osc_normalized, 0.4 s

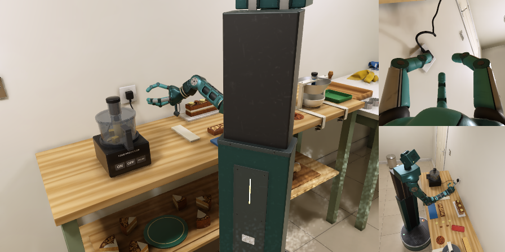R 119 592 170, -56 83 0, -41 -28 87, 49, tips 0 -33 152, 28 16 152, -29 17 153. Base. Camera -975 -237 619, 79 45 -41, 47 -88 -5

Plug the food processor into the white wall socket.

[0.008, -0.086, 0.000, 0.000, 0.000, 0.000, 0.33, 0.000, 0.000, 0.000, 0.000, 0.000, 0.000, 0.000, 0.000, 0.000, 0.000, 0.000, 0.000]
